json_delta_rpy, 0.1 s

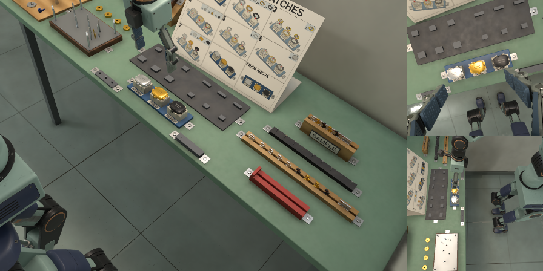R 500 3 1006, 17 1 -98, 0 -100 -1, 104. Base. Camera -3 -536 1616, 51 36 -78, 67 -73 11

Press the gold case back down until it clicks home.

{"arm": {"position": {"x": -14.3, "y": 1.9, "z": 3.3}, "rotation": {"roll": -0.2, "pitch": 2.3, "yaw": 0.0}, "grip": 0.94}}
